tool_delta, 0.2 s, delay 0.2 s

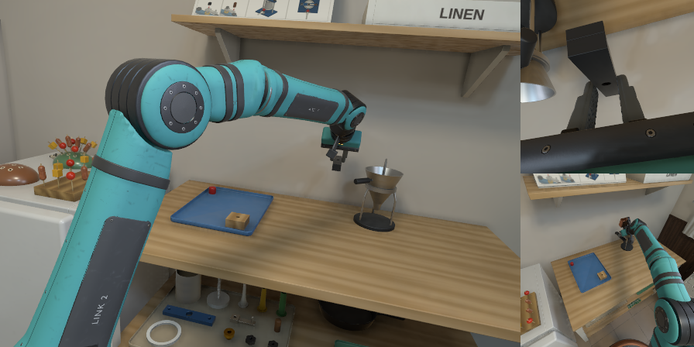R 271 220 1039, 17 72 68, -97 0 24, 25. Camera 439, 2 27 96, 100 -9 0

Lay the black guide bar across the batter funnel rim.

R449394486501499501475
